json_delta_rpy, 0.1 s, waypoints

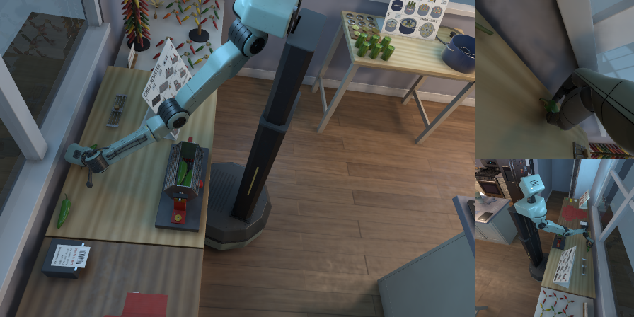R 611 423 23, 17 -49 -86, 98 11 14, 12, tips 19 34 148, 21 78 149, 9 52 84, -13 49 74. Base. Camera -148 1060 1352, 8 -58 -81, -93 -34 15

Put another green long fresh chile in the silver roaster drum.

{"arm": {"position": {"x": 0.0, "y": 0.0, "z": 27.8}, "rotation": {"roll": 0.0, "pitch": -0.1, "yaw": 0.0}, "grip": 0.00, "thumb": {"thumb_x": 1.1, "thumb_y": 6.9, "thumb_z": -1.9}, "index": {"index_x": 1.3, "index_y": -7.1, "index_z": -1.8}, "middle": {"middle_x": 0.0, "middle_y": -0.2, "middle_z": -5.4}, "ring": {"ring_x": 0.0, "ring_y": 1.0, "ring_z": -3.9}}}
